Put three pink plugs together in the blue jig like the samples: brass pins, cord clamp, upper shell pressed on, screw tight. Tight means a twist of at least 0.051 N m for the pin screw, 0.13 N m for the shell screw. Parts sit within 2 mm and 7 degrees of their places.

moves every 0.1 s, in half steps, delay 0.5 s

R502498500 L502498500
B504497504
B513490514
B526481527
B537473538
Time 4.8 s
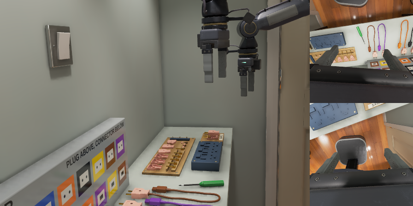C511 R584552542500600500547500588110e658468537 L540529465500600500453500412110e590466404

B544468545
B547466549
B543469545
R503498495 B537474539
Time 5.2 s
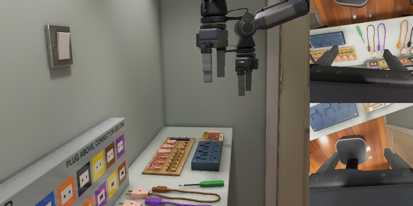C511 R578551544500600500543500590110e652468543 L538528466500600500457500410110e589466408

B527481529
B515489516
hold
hold
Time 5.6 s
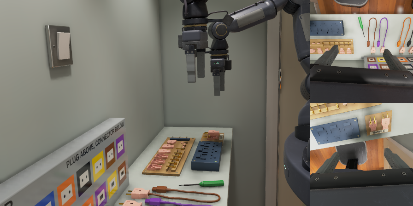C511 R554552556500600500531500595110e628468563 L525529472500600500470500405110e585466421

L503500495
hold
hold
hold
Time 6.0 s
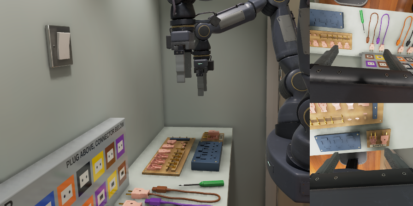C511 R545552558500600500525500597110e619468570 L520529474500600500475500403110e583466425

hold
R499500496500500500460 L501498496500500500460
R489508486500500500460 L498500484500500500460
R475520473500500500460 L492500465500500500460
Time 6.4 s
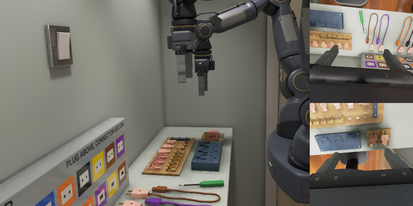C511 R545552558500600500525500597110e618468570 L521529473500600500475500403110e583466425

R459534454 L487498441
R443544439 L483498422500500500460
R435550428500500502460 L481500416500500500460
R435552428500500502463 L483500422500500500460
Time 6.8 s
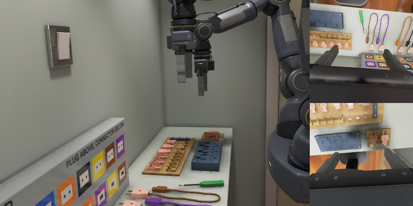C511 R544553557500600500525500597110e617468570 L520529472500600500475500403110e583466425

R435552428 L488498439500500500467
R433554429 L492498457
R433552431 L498498480
R433552429 L501498494
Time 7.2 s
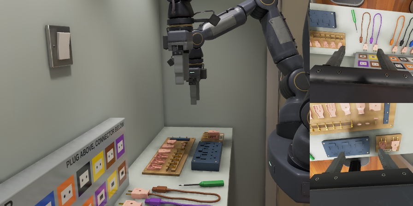C511 R533562545501600500525500597066e601472568 L516529457500600500475500403063e586466421

R435550428
R435552430
R433552431
R433554431
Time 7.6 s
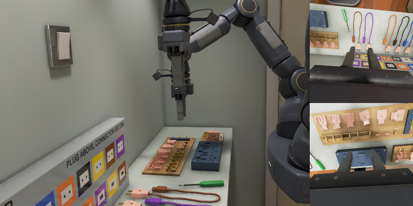C511 R518573530501600500525500597043e581480560 L514529448501600500475501403030e587466419

R443560439
R454564451
R474556473
R490544492
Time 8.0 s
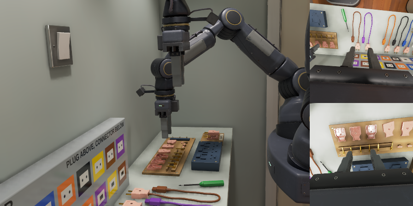C511 R504585515501600500526500597043e565492548 L514529447500600500475500403030e587466419

R500522502
R502506502
hold
hold
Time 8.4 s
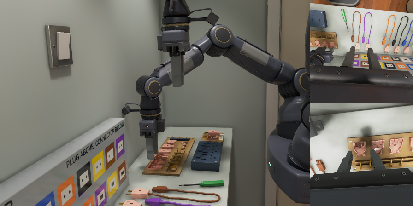C511 R493598504501600500525499597043e555505538 L514529447501600500475500403030e587466419

hold
hold
hold
R505496503 L505496503
hold
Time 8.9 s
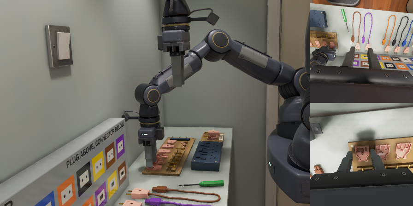C511 R493601504500600500525500597043e555507538 L514529447501600500475500403030e587466419

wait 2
R500506502500498500500
R499512504
R499516504
R500512502
R502506502
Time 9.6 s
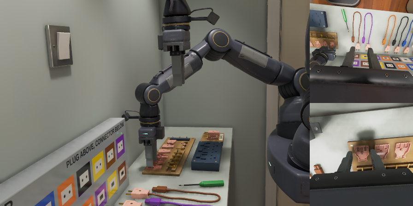C511 R493600504500600500525500597043e555506538 L514529448501600500475500403030e587466419

hold
hold
R502498500500500500460
R502498500500500500460
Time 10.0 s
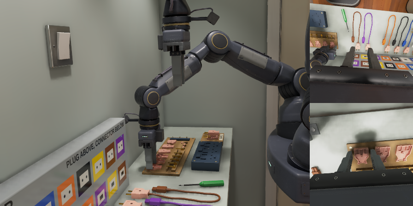C511 R493604505500600500525500597043e554508538 L514529448501600500475500403030e587466419

R502498500500500500460
hold
hold
R502498502500500500490
R502498502500500500490
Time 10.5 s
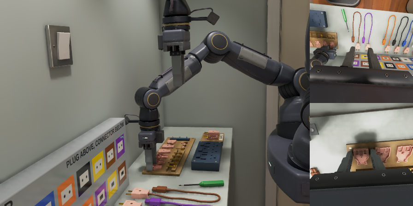C511 R493604505500600500525500597043e554508538 L514529448501600500475500403030e587466419

R502498502500500500490
hold
hold
hold
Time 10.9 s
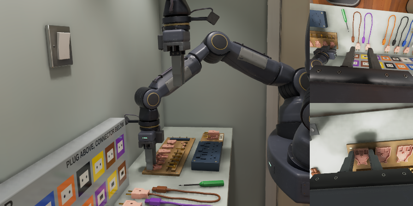C511 R493604505500600500525500597034e554508538 L514529448501600500475500403030e587466419

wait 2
R502482502
R507462503
R521448503e518466518
R540450505
R564466512
R587484513
R602494516
R604498518
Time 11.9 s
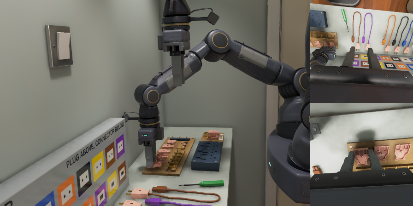C511 R494599505500600500525500597034e556504540 L514529448501600500475500403030e587466419

R606498517
R604498516
R591498514
R572500511
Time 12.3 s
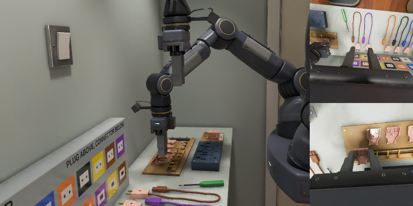C511 R508593507500600500525500597034e565491545 L514529448501600500475500403030e587466419

R545508508
R524514505
R511514502
hold
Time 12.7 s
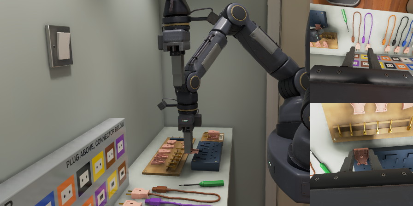C511 R530593510500600500525500597034e576481548 L514529448501600500475500403030e587466419

R502502500
hold
hold
hold
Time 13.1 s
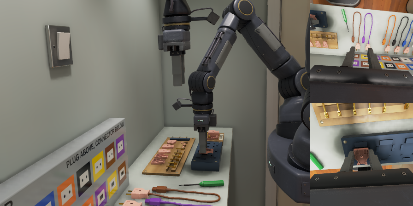C511 R538595511500600500525500597034e577480548 L514529448501600500475500403030e587466419

hold
R500504500498500500500
R500510500
R500512502
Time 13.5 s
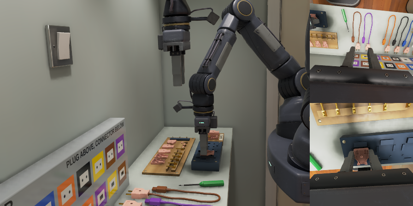C511 R538596511500600500525500597034e577480548 L514529448501600500475500403030e587466419

R500510502
R500508502
hold
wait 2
R500498500500500502510
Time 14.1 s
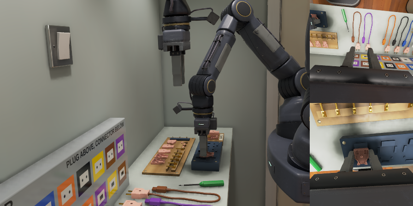C511 R538598511500600500525500597034e576481548 L514529448501600500475500403030e587466419

R500498500500500502508
hold
hold
hold
hold
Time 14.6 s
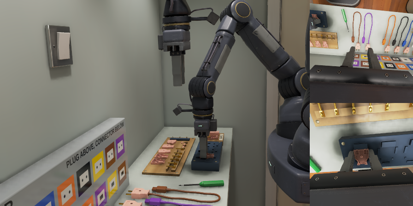C511 R538598511500600500525500597034e575481548 L514529448501600500475500403030e587466419

hold
R504500501
hold
hold
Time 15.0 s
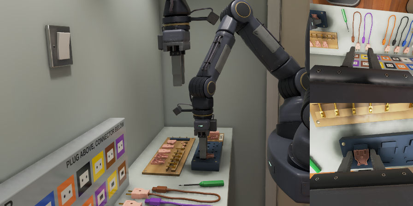C511 R538598511500600500525500597042e576481548 L514529448501600500475500403030e587466419

hold
R500482500
R496468501
R480468504
R459478507
R435490510
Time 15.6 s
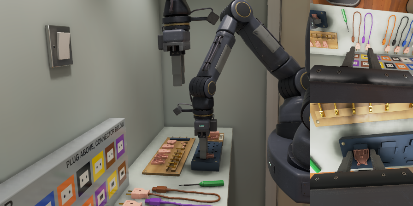C511 R538598511500600500525500597042e576481548 L514529448501600500475500403030e587466419

R415496513e459538509
R407498515
R405500515
R403500513
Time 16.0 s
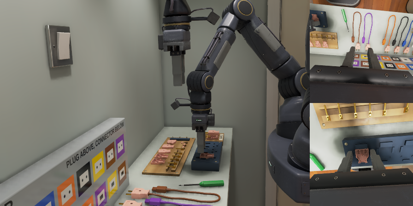C511 R533593512500600500525500597042e577480549 L514529448500600500475500403030e587466419

R407502513
R426516510
R448532507
R472536504
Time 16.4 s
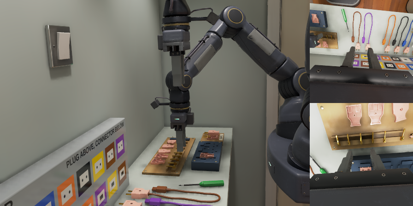C511 R514592515500600500525500597042e568489550 L514529448500600500475500403030e587466419

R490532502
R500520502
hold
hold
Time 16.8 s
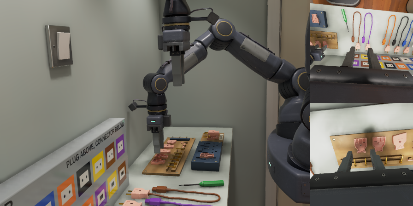C511 R498596517501600500525500597042e559500548 L514529448500600500475500403030e587466419

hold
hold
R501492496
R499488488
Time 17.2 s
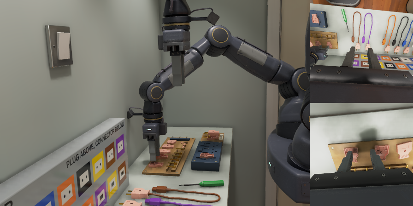C511 R496601517500600500525500597042e557503547 L514529448501600500475500403030e587466419

R494490473
R491496459
R492498455500502500500
R492500457
R493504471
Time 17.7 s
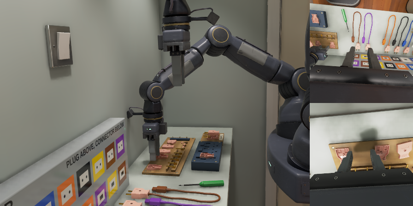C511 R496599516500600500525500597042e557502547 L514529448501600500475500403030e587466419

R497508484
R501506496
hold
hold
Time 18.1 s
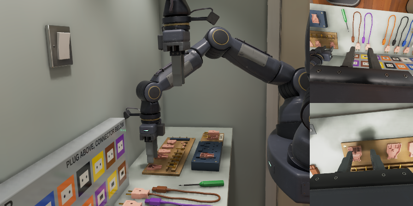C511 R493599507500600500526500597042e555505540 L514529448501600500475500403030e587466419

hold
hold
R502506502
R502512502
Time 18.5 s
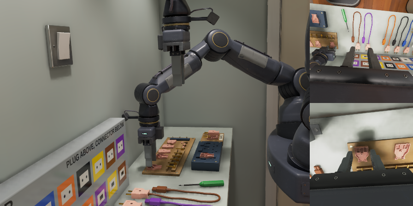C511 R493601505500600500526500597042e555507539 L514529448501600500475500403030e587466419

R502514502
R502512502
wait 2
R500498500
R500498500500500500460
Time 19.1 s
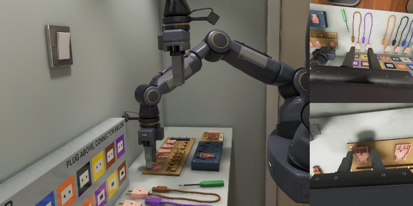C511 R493602505500600500526500597042e554508539 L514529448501600500475500403030e587466419

R502498500500500500460
R502498502500500500460
R502498502
R502498502500500500490
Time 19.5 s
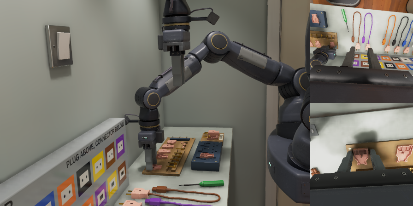C511 R493604505500600500526500597042e554508538 L514529448501600500475500403030e587466419

R502498500500500500490
R502498500500500500490
hold
hold
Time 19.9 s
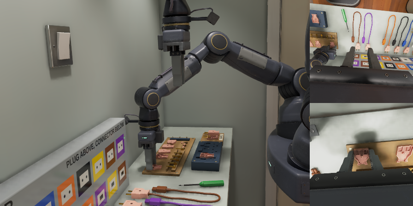C511 R493604505500600500526500597034e554508538 L514529448501600500475500403030e587466419

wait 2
R505478503
R509456504
R525446511 L504498501
R548452522
R576468536e543438548
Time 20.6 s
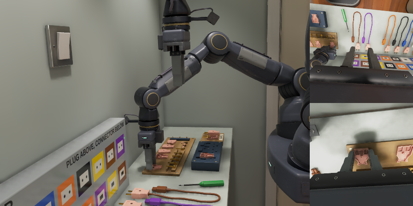C511 R493604505500600500526500597034e554508538 L514529448501600500475500403030e587466419

R596486546
R605496548
R605498548
R607500550
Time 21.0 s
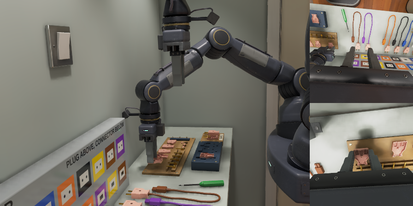C511 R496596506500600500526500597034e559500541 L514529448501600500475500403030e587466419

R607500548500498500500
R595500542
R582500537
R552506523
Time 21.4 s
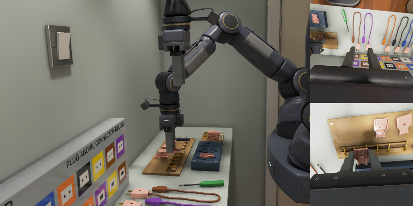C511 R516593515500600500526500597034e570487551 L514529448501600500475500403030e587466419

R529514512
R512512506
R505506503
R502502500
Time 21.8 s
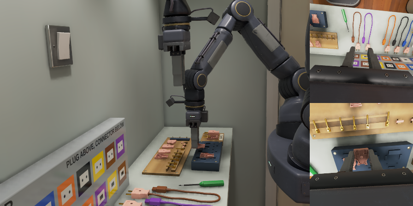C511 R536593525499600500525501597034e583478558 L514529448501600500475500403030e587466419

hold
hold
hold
hold
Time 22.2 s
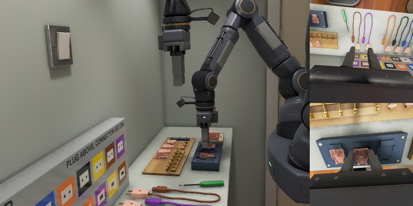C511 R542595527500600500525500597034e583478558 L514529448501600500475500403030e587466419

hold
hold
hold
R502500500
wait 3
R502506502
R502512502
R502512502
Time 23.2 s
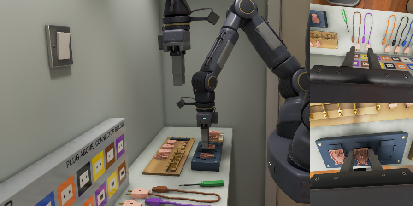C511 R542596527500600500525500597034e583478558 L514529448501600500475500403030e587466419

R502510500500500500500
hold
hold
hold
R502500502500500500510
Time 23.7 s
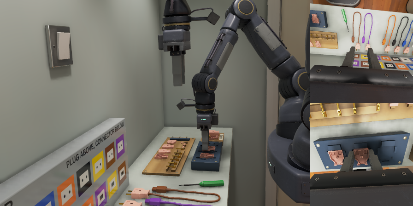C511 R542598527500600500525500597034e582479557 L514529448501600500475500403030e587466419

R502500502500500500508
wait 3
R500498500
hold
hold
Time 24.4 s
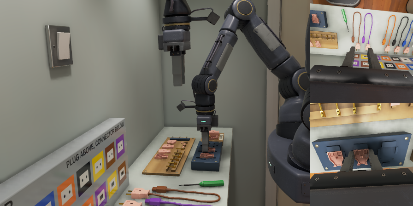C511 R542598527500600500525500597034e581479557 L514529448501600500475500403030e587466419

hold
R502482500
R496468501
R480468502
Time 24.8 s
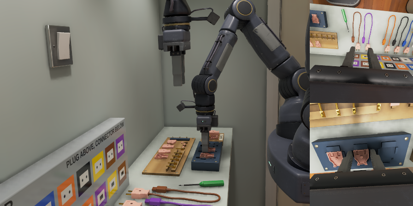C511 R542598527500600500525500597042e581479557 L514529448501600500475500403030e587466419

R460480505
R433490505
R415496505
R403498505
R399500506e445548500
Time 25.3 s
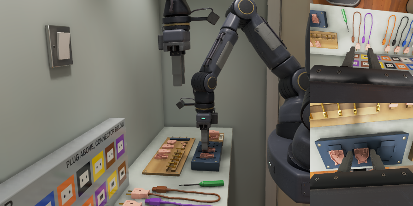C511 R541594527500600500525500597042e583478558 L514529448501600500475500403030e587466419

R401500508
R405504507
R423516505
R446530504
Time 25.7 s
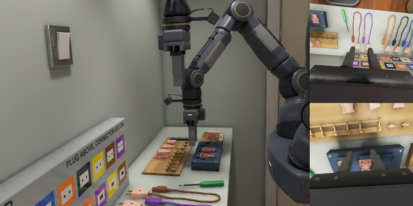C511 R526592528500600500525500597042e575484558 L514529448501600500475500403030e587466419

R472536502
R492534502
R500520500
hold
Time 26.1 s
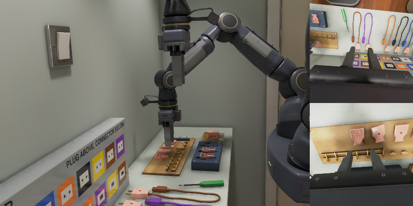C511 R505593529501600500525500597042e564495556 L514529448500600500475500403030e587466419

R502498500
hold
hold
R502504502
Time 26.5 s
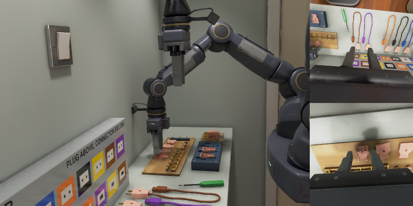C511 R499601530501600500525500597042e560500555 L514529448501600500475500403030e587466419

R502510502
R504514501
R504512501
R502508502
hold
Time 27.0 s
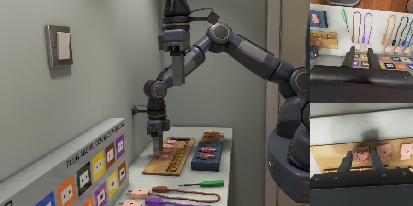C511 R499601530500600500525500597042e560500555 L514529448501600500475500403030e587466419

hold
R502498502500500500460
R502498502500500500460
R502498500500500500460
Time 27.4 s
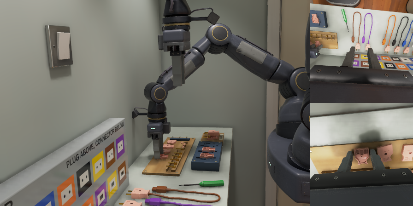C511 R500604530500600500525500597042e559501555 L514529448501600500475500403030e587466419

R502498500500500500465
hold
hold
hold
hold
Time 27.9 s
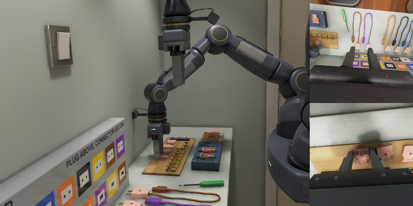C511 R500604530500600500525500597035e559501555 L514529448501600500475500403030e587466419

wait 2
R502478502
R507460503
R522448505
R543452511
R570464519
R592482527
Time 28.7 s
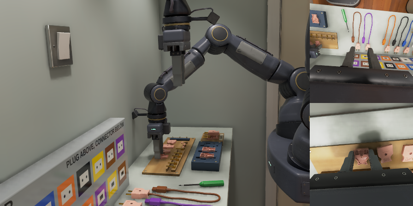C511 R500603530500600500525500597034e560501555 L514529448501600500475500403030e587466419

R601496529
R605500530
R607500531
R603498528e561466527
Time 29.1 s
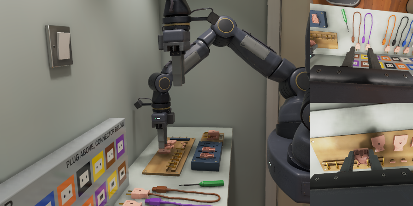C511 R508593532500600500525500597034e568491558 L514529448501600500475500403030e587466419

R590498525
R576500520
R550508513
R526516506
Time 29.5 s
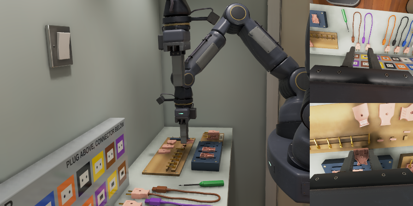C511 R530593538500600500525500597034e581481564 L514529448501600500475500403030e587466419

R509514502
R502508502
hold
hold
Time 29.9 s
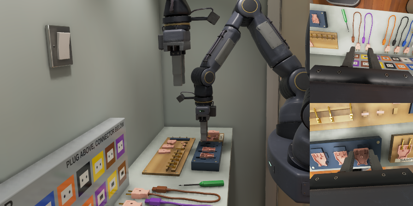C511 R545594542500600500525500597034e591476567 L515529448501600500475500403030e587466419

hold
hold
hold
R502506500
